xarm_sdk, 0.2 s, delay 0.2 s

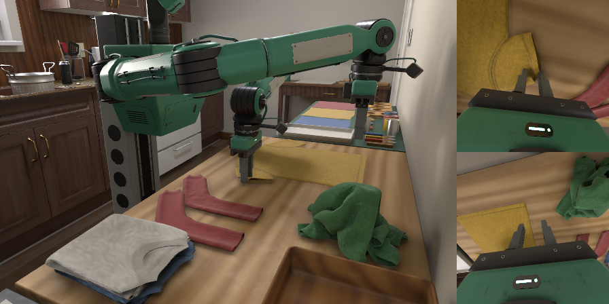R 743 -174 162, 0 0 -100, -1 -100 0, 36. L 472 -205 14, 0 0 -100, 0 -100 0, 24. Base. Camera 775 -951 352, -41 86 -32, 90 43 -1
right.set_servo_cartesian([743.1, -174.1, 162.2, -179.7, 0.2, -0.3])
right.set_gripper_position(277)
left.set_servo_cartesian([471.6, -205.3, 14.0, 180.0, 0.1, 0.1])
left.set_gripper_position(183)
base.move(0.0, 0.0, 0.0)

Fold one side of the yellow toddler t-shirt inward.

right.set_servo_cartesian([743.5, -174.0, 162.0, -179.7, 0.2, -0.3])
left.set_servo_cartesian([471.7, -199.9, 8.1, 180.0, 0.2, 0.1])
left.set_gripper_position(90)
base.move(-0.1, 0.0, 0.0)
